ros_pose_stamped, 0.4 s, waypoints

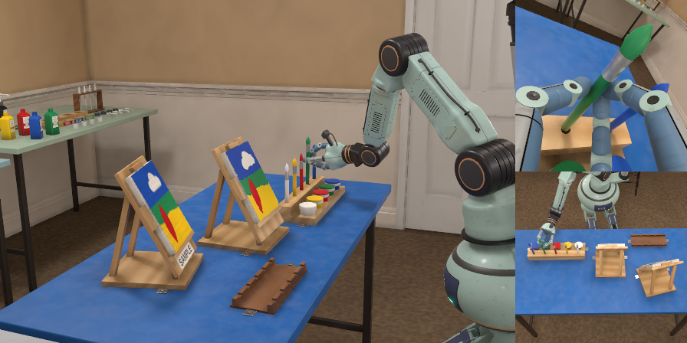R 407 -506 137, 79 -56 -23, -58 -82 0, 8, tips 0 -19 147, 8 4 146, -6 4 146. Base. Camera 340 1470 608, 12 -96 -25, -99 -12 -1
pose: {position: {x: 0.4070, y: -0.5060, z: 0.1372}, orientation: {x: 0.748, y: -0.237, z: 0.591, w: 0.188}}
gripper: {position: 0.0077}
thumb: {thumb_x: 0.0000, thumb_y: -0.0194, thumb_z: 0.1472}
index: {index_x: 0.0080, index_y: 0.0039, index_z: 0.1462}
middle: {middle_x: -0.0062, middle_y: 0.0039, middle_z: 0.1460}
base: {forward: 0.0000, left: 0.0000, turn_left: 0.000}

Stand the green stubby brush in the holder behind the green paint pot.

pose: {position: {x: 0.4059, y: -0.5050, z: 0.1309}, orientation: {x: 0.749, y: -0.238, z: 0.590, w: 0.188}}
gripper: {position: 0.0000}
thumb: {thumb_x: 0.0000, thumb_y: -0.0132, thumb_z: 0.1442}
index: {index_x: 0.0014, index_y: 0.0014, index_z: 0.1434}
middle: {middle_x: -0.0009, middle_y: 0.0002, middle_z: 0.1427}
base: {forward: 0.0000, left: -0.0001, turn_left: 0.000}
